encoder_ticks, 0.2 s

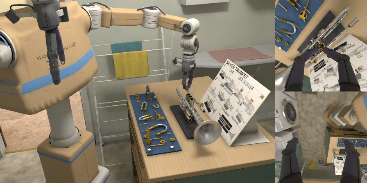R joints 163 27 -124 106 -84 60 28, 297 -259 568, 0 0 -100, -57 82 0, 126, tips 0 -74 146, 0 74 147. L joints 78 53 -88 62 -80 -3 -2, 412 493 188, -1 1 -100, 18 98 0, 8, tips 0 12 145, 0 -13 146. Torso joints 718. Base. Camera 728 -716 784, -40 80 -44, 91 42 -6
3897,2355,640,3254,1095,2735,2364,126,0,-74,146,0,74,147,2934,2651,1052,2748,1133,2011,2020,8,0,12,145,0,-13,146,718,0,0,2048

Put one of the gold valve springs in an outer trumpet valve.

3898,2355,640,3254,1094,2735,2364,126,0,-74,146,0,74,147,2929,2641,1049,2731,1145,2010,2006,0,0,4,142,0,-1,141,718,0,0,2048
